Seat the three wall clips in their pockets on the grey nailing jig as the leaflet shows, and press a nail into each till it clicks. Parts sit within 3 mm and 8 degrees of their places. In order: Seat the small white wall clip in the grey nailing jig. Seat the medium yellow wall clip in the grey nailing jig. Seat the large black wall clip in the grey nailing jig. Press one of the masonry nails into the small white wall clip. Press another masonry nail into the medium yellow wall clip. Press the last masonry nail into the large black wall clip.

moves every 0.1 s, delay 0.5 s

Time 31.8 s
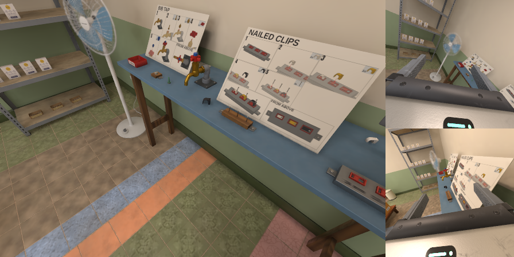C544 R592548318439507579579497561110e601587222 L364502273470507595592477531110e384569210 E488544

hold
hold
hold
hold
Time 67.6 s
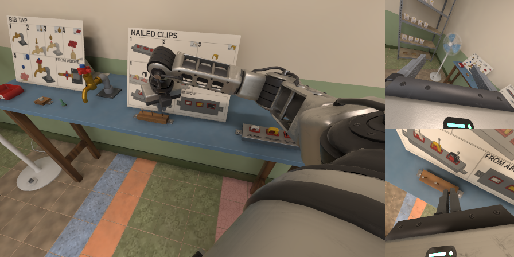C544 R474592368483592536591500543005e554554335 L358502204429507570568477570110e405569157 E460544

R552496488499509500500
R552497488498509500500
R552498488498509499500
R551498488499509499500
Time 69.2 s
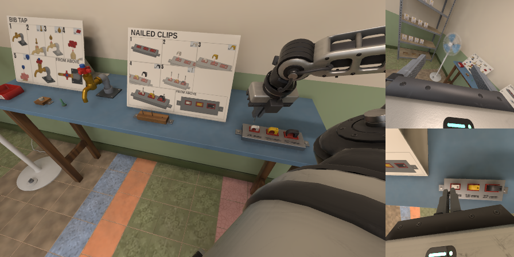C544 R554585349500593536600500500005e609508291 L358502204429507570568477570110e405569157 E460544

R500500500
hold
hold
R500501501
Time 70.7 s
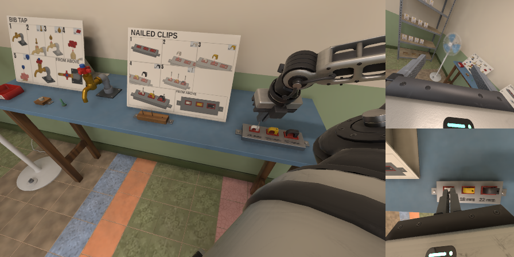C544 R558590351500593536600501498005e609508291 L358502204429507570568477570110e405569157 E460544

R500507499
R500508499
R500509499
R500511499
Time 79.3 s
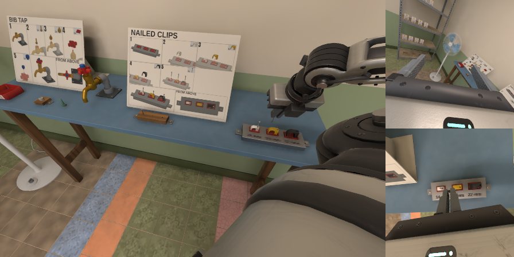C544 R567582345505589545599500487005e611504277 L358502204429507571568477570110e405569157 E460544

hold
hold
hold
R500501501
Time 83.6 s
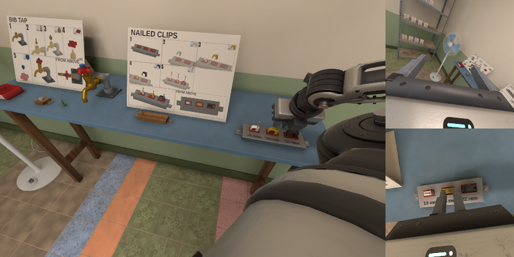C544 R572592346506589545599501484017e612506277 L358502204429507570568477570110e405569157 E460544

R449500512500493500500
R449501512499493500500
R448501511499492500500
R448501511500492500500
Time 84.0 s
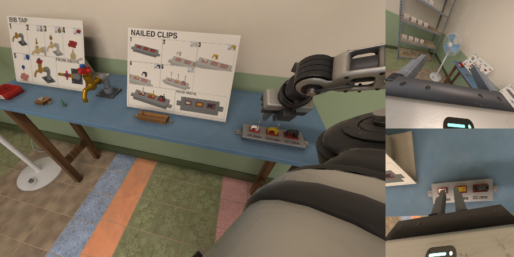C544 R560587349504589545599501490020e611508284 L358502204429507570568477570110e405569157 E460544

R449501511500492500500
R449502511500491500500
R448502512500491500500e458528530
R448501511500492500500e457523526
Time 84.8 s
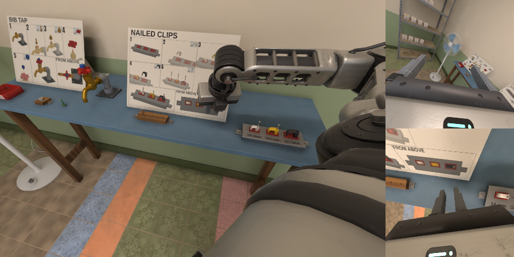C544 R515587359494590543599500514020e590537323 L358502204429507570568477570110e405569157 E460544

R450502510500492500500
R451501511500493500500
R456502510500494500500
R461504508500495501500
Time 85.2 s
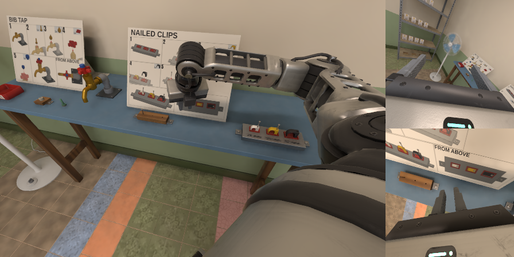C544 R492588364489591541597500526020e569546333 L358502204429507570568477570110e405569157 E460544

R469505507500496501500
R477508505500497500500
R486509504
R494509502
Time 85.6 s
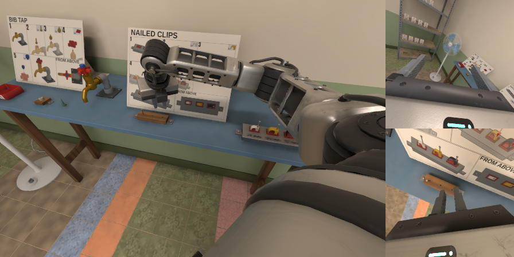C544 R469588368485591539593499537020e548550337 L358502204429507570568477570110e405569157 E460544

R499506501
hold
hold
hold
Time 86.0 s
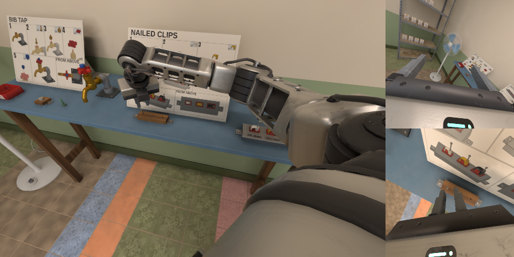C544 R455591371483591537590499543020e534551336 L358502204429507570568477570110e405569157 E460544

hold
R500506501500499501500
R500510503
R500510503
R499508501
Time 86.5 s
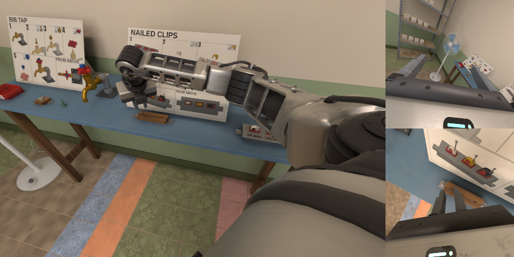C544 R453593372483591537590500543020e533552336 L358502204429507570568477570110e405569157 E460544

R499506500
R500505500500500500480
R500504500
hold
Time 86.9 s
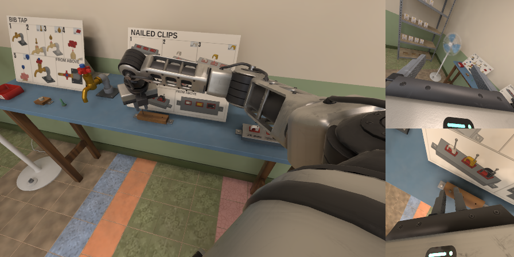C544 R453596373481591537590500544020e534552336 L358502204429507571568477570110e405569157 E460544

hold
hold
hold
R500498499
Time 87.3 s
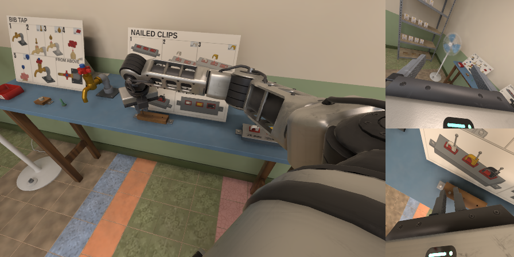C544 R453599373481591537590500544006e533554335 L358502204429507570568477570110e405569157 E460544

R500493499
R500487500
R501484500
R508482498500501500500
R518480496500503500500
R531480494500505500500
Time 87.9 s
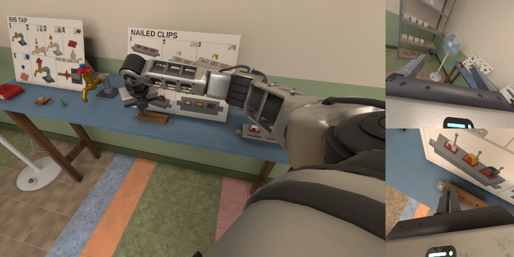C544 R453598373482591537590500544005e533554335 L358502204429507570568477570110e405569157 E460544

R541483491499506499500
R548486489499507499500
R551489488499508500500
R552491487499508500500
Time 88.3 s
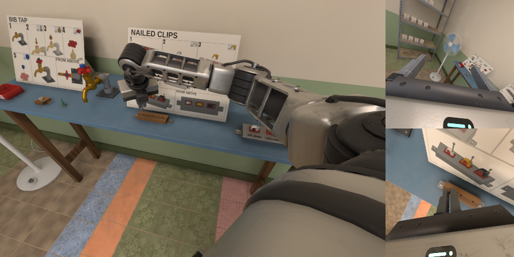C544 R456591372482591538590500543005e535551336 L358502204429507571568477570110e405569157 E460544

R552492487499508499500
R553494488499509499500
R553495488498509499500
R553496487498509499500
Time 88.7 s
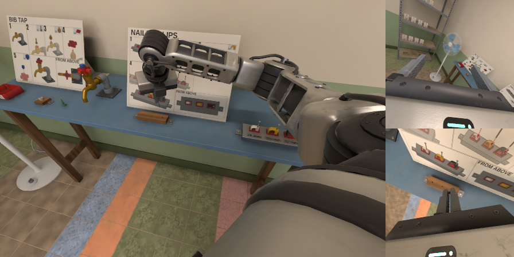C544 R475583368486591539594500534005e550548337 L358502204429507571568477570110e405569157 E460544

R552497487499509500500
R552498487499509500500
R553498488499509500500
R553498488498509500500
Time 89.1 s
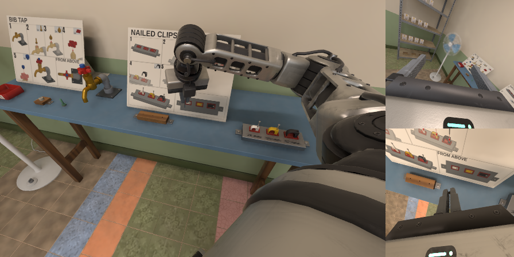C544 R498580362491591540598501521005e571544333 L358502204429507571568477570110e405569157 E460544

R553499487498509499500e534467456
R552500487499509499500e530471452
R552501488499509500500e524471449
R553501488499509500500e518474448
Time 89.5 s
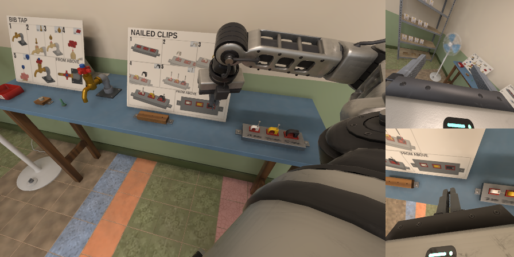C544 R521578357496592539600501508005e591535322 L358502204429507571568477570110e405569157 E460544

R552502488499508500500
R552503488499508500500
R551504488500508500500
R546505489500507500500
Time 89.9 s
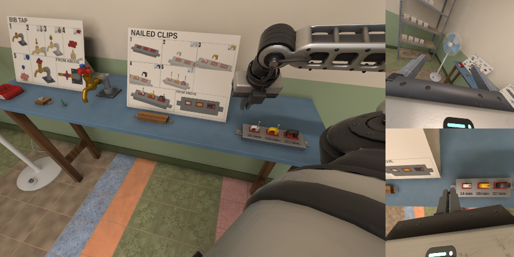C544 R545578351502592538600500494005e607520302 L358502204429507571568477570110e405569157 E460544

R540507491499505499500
R532509493499504499500
R525510494500503500500
R515510496500502500500
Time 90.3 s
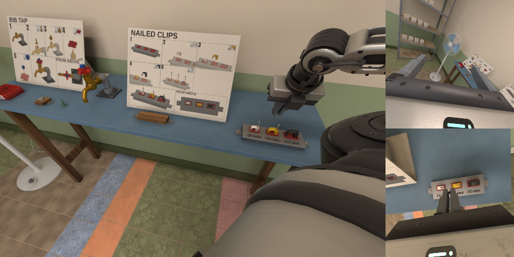C544 R568579346506593536598501481005e613510279 L358502204429507570568477570110e405569157 E460544

R506510499
R501507500
hold
hold
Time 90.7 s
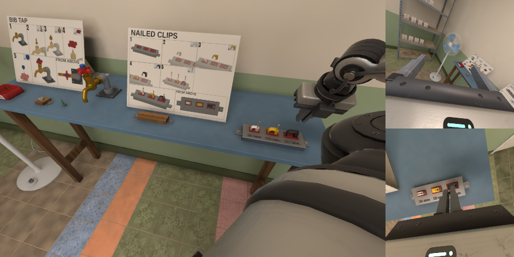C544 R584583342509593535596500474005e613506265 L358502204429507571568477570110e405569157 E460544

hold
hold
R501501501
R501502503
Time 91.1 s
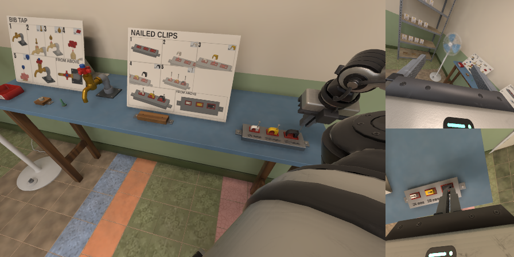C544 R587587341510593535596500472005e613507263 L358502204429507571568477570110e405569157 E460544

R501503504
R501504504500501500500
R501504504
R501504503
R500505501e501504502
R500505500e501505501
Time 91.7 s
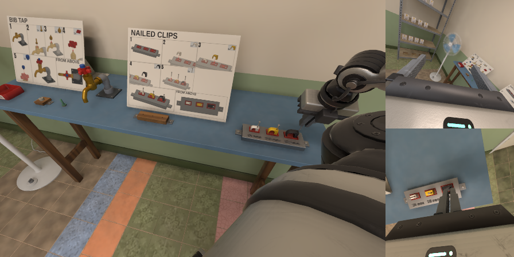C544 R587587342510593535596500473005e613507264 L358502204429507570568477570110e405569157 E460544

R500505500
R500506500
R500506500
R500505500
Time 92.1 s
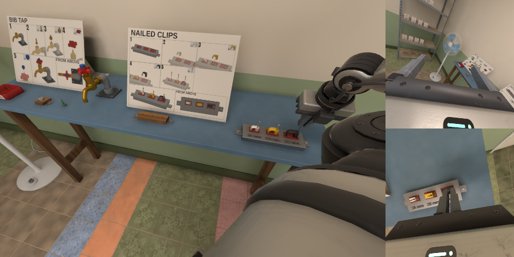C544 R588589343510593535596500472005e614507266 L358502204429507571568477570110e405569157 E460544

R500505500
R500507500
R500508500
R500507500
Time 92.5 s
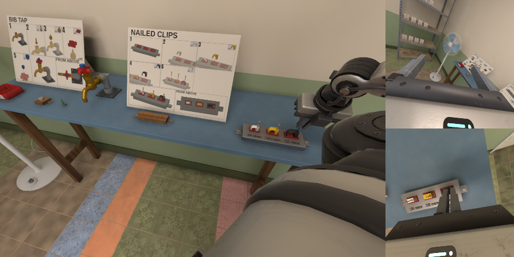C544 R588591343510593535596500472005e614509267 L358502204429507571568477570110e405569157 E460544

R500508500
R500510499
R500511499
R500510499
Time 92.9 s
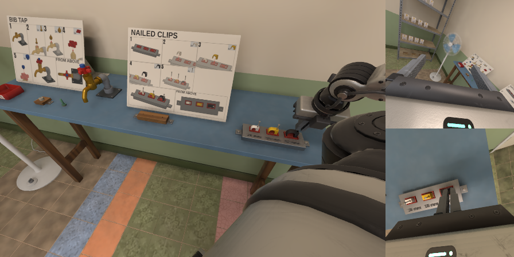C544 R588593343510593535596500472005e614509268 L358502204429507571568477570110e405569157 E460544

hold
hold
hold
R501504499
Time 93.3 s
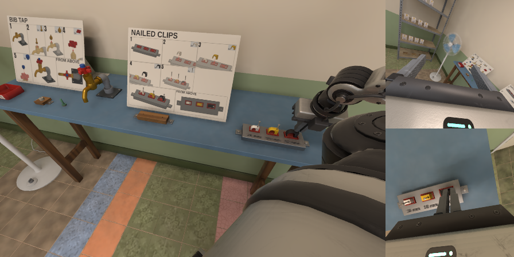C544 R588595344510593536596500472005e614510269 L358502204429507571568477570110e405569157 E460544

R501502499498500501512
R501501499
R500500499
hold
hold
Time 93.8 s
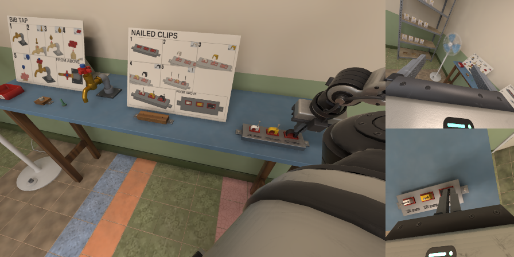C544 R588595344510593536596500472005e614510269 L358502204429507571568477570110e405569157 E460544

hold
R501492500
R500483500500500500508
R499477498
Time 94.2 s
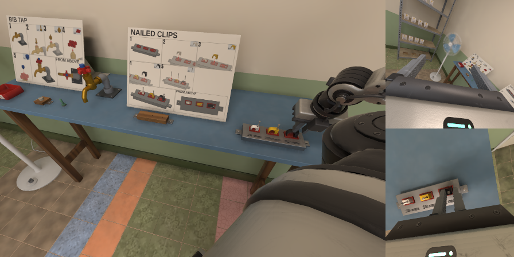C544 R588595343510593535596501472017e614510269 L358502204429507570568477570110e405569157 E460544

R498474497500500500509
R496471493e498494484
R494469489500500500508e497494481
R492472486e496493481
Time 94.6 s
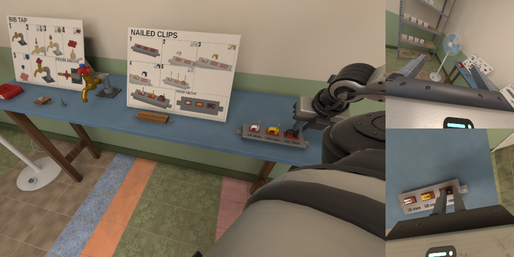C544 R588593343510593535596501472018e614509268 L358502204429507570568477570110e405569157 E460544

R491477484500500500509e496496482
R491483485e499504484
R492488487500500500509e502512487
R494491489e503517491
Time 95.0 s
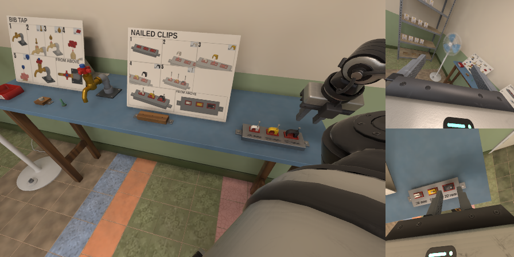C544 R586581341510593535596501472042e613506262 L358502204429507570568477570110e405569157 E460544

R496494492e504517493
R498497496e502510498
Re501504501
hold
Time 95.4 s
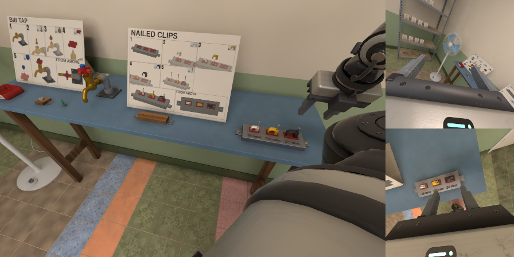C544 R583571334510593535596501472060e612505254 L358502204429507570568477570110e405569157 E460544

hold
hold
hold
hold
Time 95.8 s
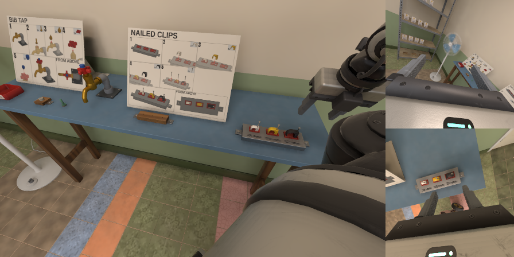C544 R581568331510593535596500472060e613511250 L358502204429507570568477570110e405569157 E460544

hold
hold
hold
hold
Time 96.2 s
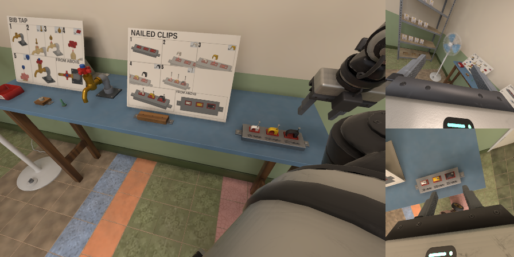C544 R581569331510593535596500472060e613512251 L358502204429507570568477570110e405569157 E460544

hold
hold
hold
hold
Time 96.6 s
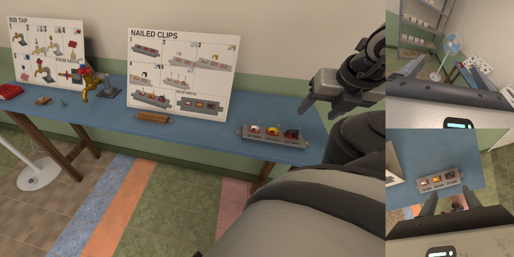C544 R581569331510593535596500472060e613512251 L358502204429507570568477570110e405569157 E460544

done
